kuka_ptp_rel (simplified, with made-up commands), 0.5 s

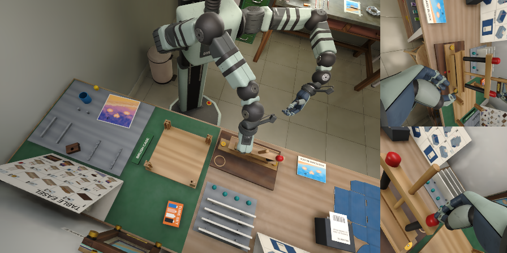R joints 137 -15 14 78 17 -36 38, 594 -58 254, -17 18 -97, 87 -44 -23, 0, tips 12 40 102, 18 38 103, 5 39 103, -9 36 48. L joints 104 72 69 101 34 -32 40, 509 225 244, 13 -99 -4, -35 -8 93, 20, tips 12 -23 105, 18 -55 105, 3 -55 105, -10 -56 102. Torso joints 765. Base. Camera 730 -371 962, -38 18 -91, 35 93 3

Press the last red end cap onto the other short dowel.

R: PTP_REL {A1 1.35, A2 0.29, A3 0.05, A4 0.30, A5 0.03, A6 -0.95, A7 -0.35}
R: GRIP(0.5)
R: SET_thumb({thumb_x 0.5, thumb_y 1.1, thumb_z 0.6})
R: SET_index({index_x -0.6, index_y -1.0, index_z 0.0})
L: PTP_REL {A1 0.24, A2 0.58, A3 0.07, A4 0.83, A5 0.17, A6 0.32, A7 0.01}
L: GRIP(19.1)
